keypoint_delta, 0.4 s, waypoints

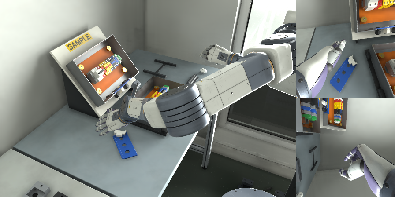R 272 646 1234, -33 37 87, -89 -43 -16, 17, tips 15 24 124, 15 69 126, 7 43 74, -10 41 66, -22 39 59. L -94 748 853, 26 88 41, 95 -16 -25, 29, tips 56 -104 74, 27 -144 96, 5 -153 102, -18 -145 98, -39 -120 88. Base. Camera 837, 0 59 81, 100 0 0

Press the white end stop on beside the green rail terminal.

R500500500496498499504502500t500500500i500500500m500500500l500500500 L486504500465492546452477536t500500500i500500500m500501501r500500501l499498496 B500500500
